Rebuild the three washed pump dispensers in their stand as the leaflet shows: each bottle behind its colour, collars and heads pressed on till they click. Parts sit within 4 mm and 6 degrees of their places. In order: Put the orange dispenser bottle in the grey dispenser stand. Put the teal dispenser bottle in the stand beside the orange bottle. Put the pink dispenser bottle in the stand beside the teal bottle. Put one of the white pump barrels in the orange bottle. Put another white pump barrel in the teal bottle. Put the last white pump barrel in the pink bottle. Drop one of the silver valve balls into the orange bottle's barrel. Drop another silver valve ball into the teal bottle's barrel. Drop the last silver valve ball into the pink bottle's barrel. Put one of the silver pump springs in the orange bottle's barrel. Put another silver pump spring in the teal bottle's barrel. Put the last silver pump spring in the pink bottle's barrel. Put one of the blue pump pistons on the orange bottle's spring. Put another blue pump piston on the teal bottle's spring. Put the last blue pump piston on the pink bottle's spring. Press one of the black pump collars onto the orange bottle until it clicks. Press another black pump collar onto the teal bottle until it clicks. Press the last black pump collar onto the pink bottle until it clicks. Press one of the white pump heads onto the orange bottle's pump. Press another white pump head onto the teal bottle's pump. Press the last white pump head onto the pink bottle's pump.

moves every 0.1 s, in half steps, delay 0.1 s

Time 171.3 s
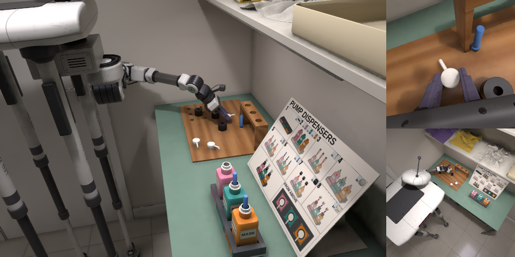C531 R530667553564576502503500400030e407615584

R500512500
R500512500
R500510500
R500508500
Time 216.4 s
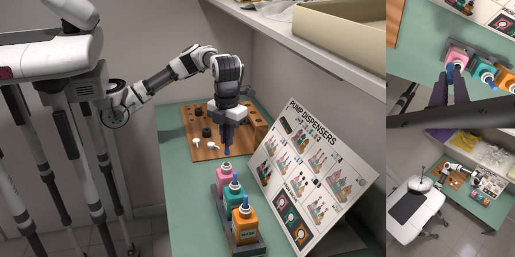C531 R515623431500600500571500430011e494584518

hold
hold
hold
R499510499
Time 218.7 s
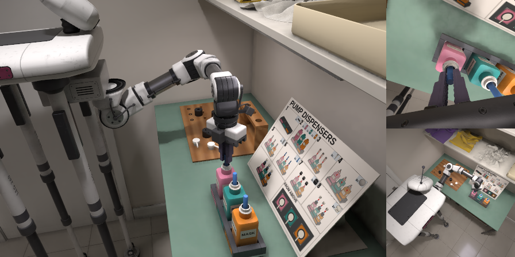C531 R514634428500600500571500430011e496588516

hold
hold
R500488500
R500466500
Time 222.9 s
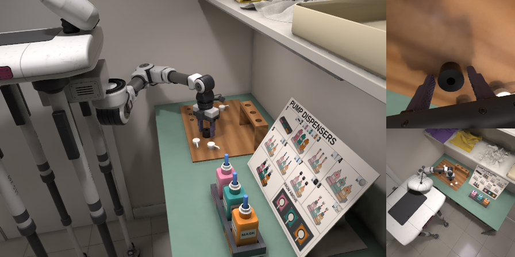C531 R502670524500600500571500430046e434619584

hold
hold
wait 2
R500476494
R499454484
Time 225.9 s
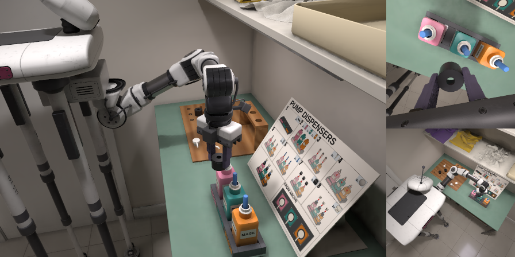C531 R510620403499600501571501430039e495582487

R544506423
R529518449
R515518478
hold
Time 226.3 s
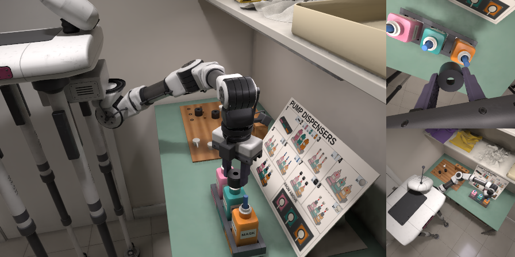C531 R517621389499600500571501430039e494584474

R503502500
hold
hold
R512502489
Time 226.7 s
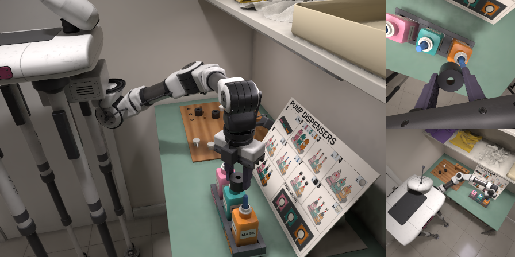C531 R517622388500600500571500430039e494585474

R522504480
R524510479
R518514484
R512516492
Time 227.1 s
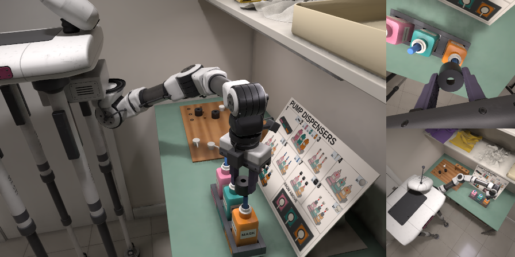C531 R521623385499600500571501430039e493586469

R504516496
R501518499
R500520500
R500520500
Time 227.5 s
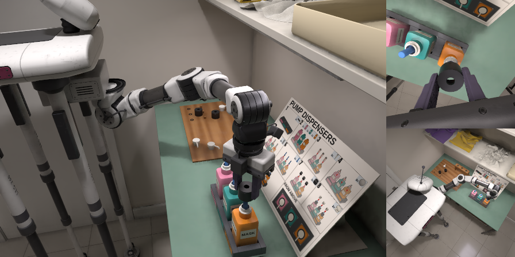C531 R522626384500600500571500430039e494588468

R500520500
R500520500
R500518500
R500516500
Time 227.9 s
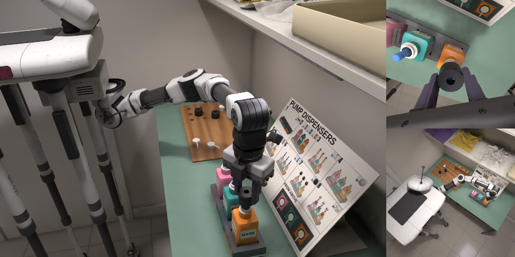C531 R522631384500600500571500430039e495590469

R500514500
R500510500
hold
hold
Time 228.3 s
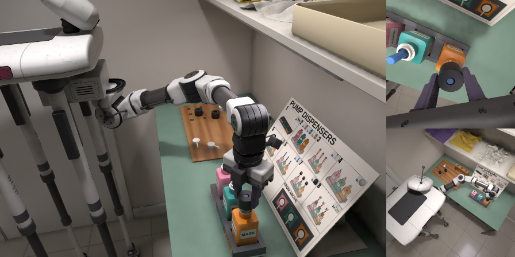C531 R522633384500600500571500430039e495591469

hold
R501508501
R501518501
R500520500
R500518500
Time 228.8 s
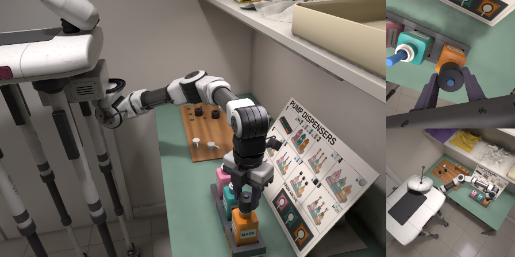C531 R522636384500600500571500430039e496592470

R500514500
R500512500
R500512500
hold
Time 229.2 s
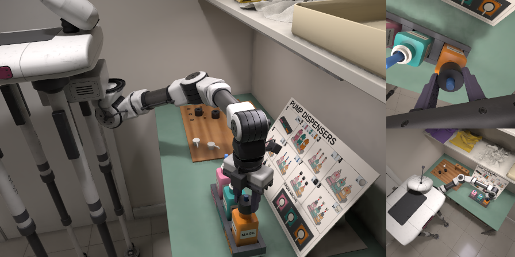C531 R522637384500600499571500430039e496592470

hold
R500504500
R500498500
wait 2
R497506500
R499512499
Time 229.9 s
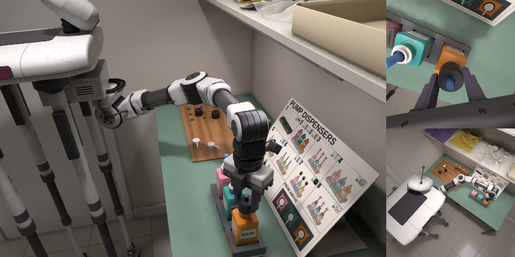C531 R522637384500600500571500430039e496592470

hold
R500512500
hold
hold
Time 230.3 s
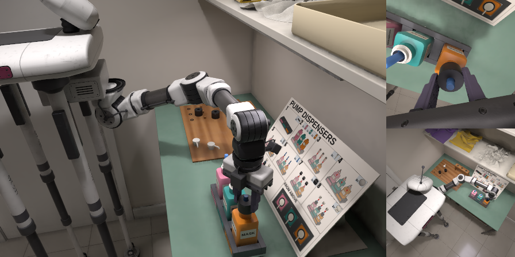C531 R522637384500600499571500430039e496592470

hold
R500506500
R501500499
R501498499
hold
R499504499
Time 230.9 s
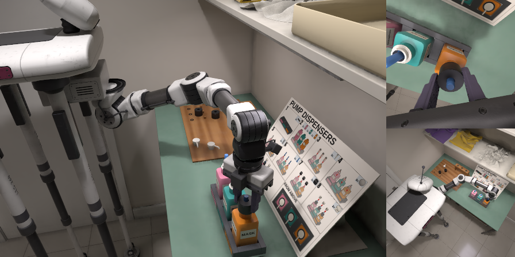C531 R522637384500600500571500430039e496592470

R500512500
R500512500
hold
hold
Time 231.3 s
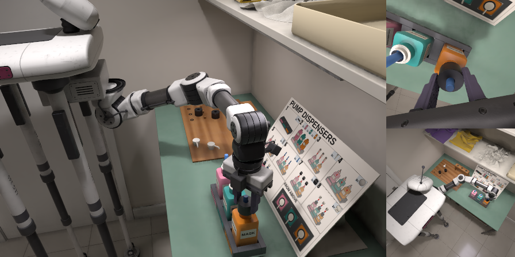C531 R522638384500600500571500430039e496593470

R500502500
R500498500
R501498501
R503498503
R503502503
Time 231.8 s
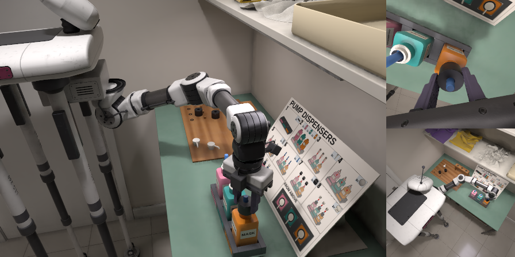C531 R522638384500600500571500430039e496593470

R501508501
hold
hold
hold
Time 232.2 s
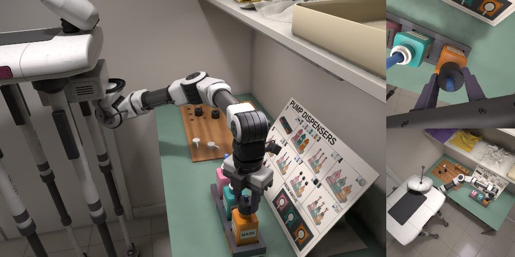C531 R522638384500600499571500430039e497593471

R500502500
R500498500
hold
R500498497
R500504497
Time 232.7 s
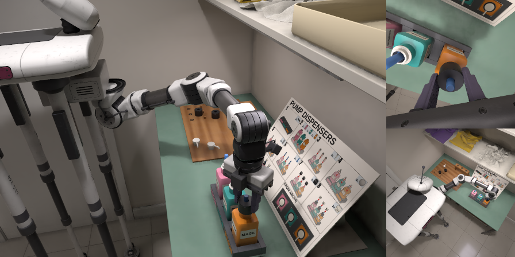C531 R522638384500600500571500430039e496593470

R499508499
hold
hold
hold
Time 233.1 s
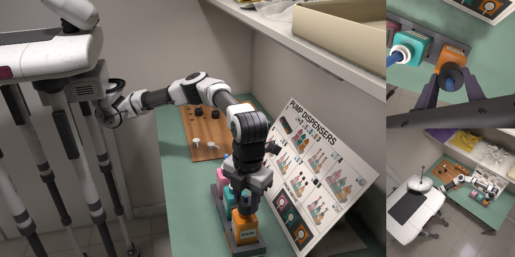C531 R522638384500600500571500430039e496593470

hold
R501502501
R501498501
hold
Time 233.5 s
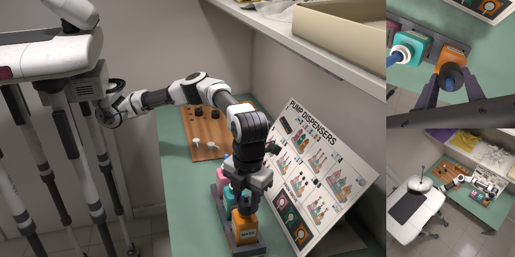C531 R522638384500600500571500430039e496593470

hold
R500504500
R501508499
hold
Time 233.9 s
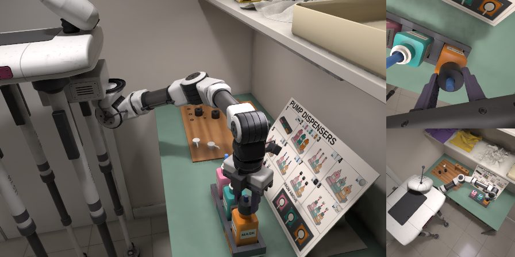C531 R522638384500600500571500430039e496593470

hold
R501492501
R501478501
R500464500
R499460499
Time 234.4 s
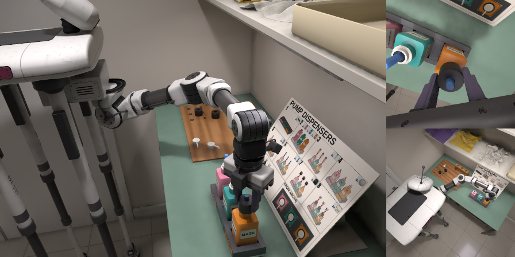C531 R523636384500600500571500430039e496592470

R500460500
R500462500
R500462500
R500464500
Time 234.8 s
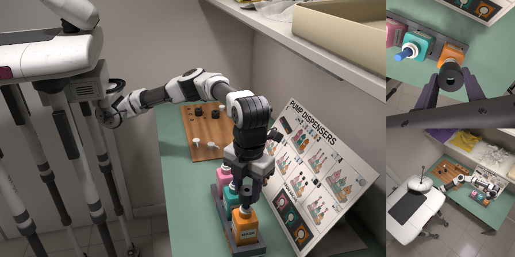C531 R522627384500600500571500430039e494588468

R494474505
R488484511
R482494516
R482498516
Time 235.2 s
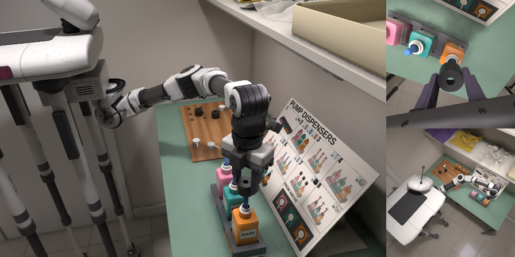C531 R521622385500600500571500430039e493586469

R484500515
R487500512
R491500508
hold
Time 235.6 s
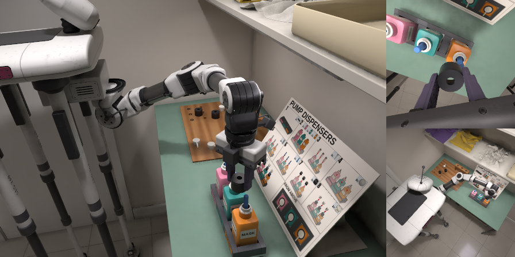C531 R518622388500600500571500430039e494584473

hold
hold
R512502489
R522506480
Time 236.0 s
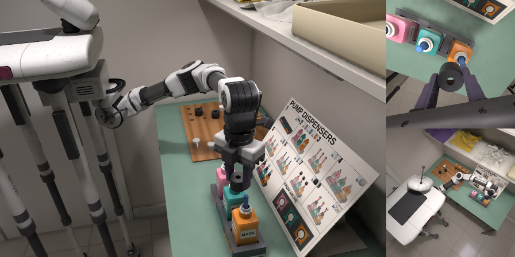C531 R518622389500600500571500430039e494584474

R525510477
R519514483
R512516492
R503518497
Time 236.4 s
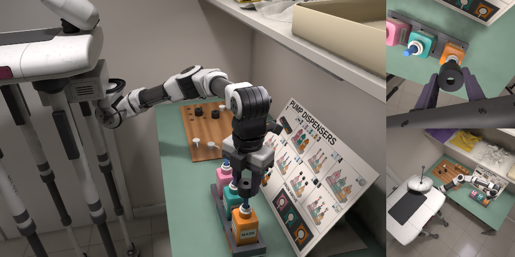C531 R522625384499600500571501430039e493587468

R500518500
R500518500
R500520500
R500520500
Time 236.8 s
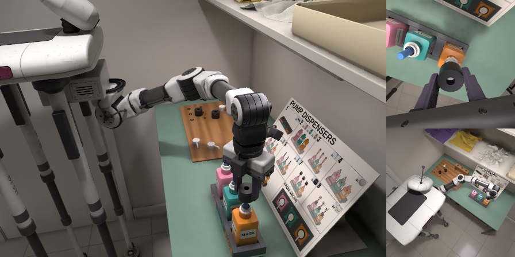C531 R522628384500600500571500430039e494588469

R500520500
R500518500
R500518500
R500516500e506514503
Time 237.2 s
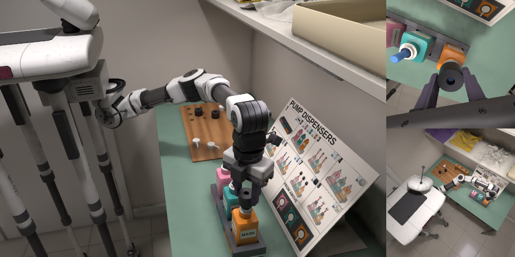C531 R522632384500600500571500430039e495590470

hold
hold
hold
R500508500
R500516500
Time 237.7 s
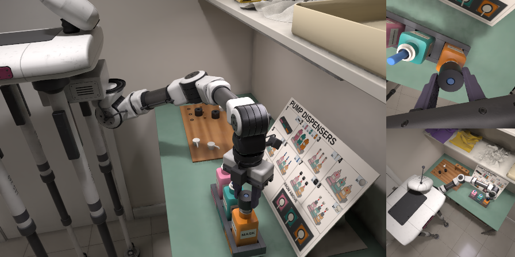C531 R522633384500600500571500430039e496591470

R500518500
R500514500
R499510499
R499508499
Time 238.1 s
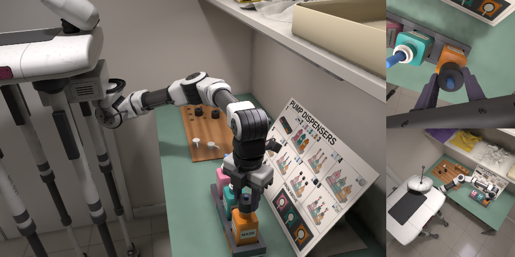C531 R522637384500600500571500430039e496593470

R499508499
R499512501
hold
hold
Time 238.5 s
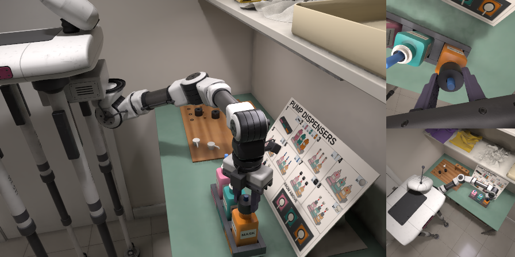C531 R522637384500600499571499430039e497593471

R499512499
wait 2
R499504499
R499498499
hold
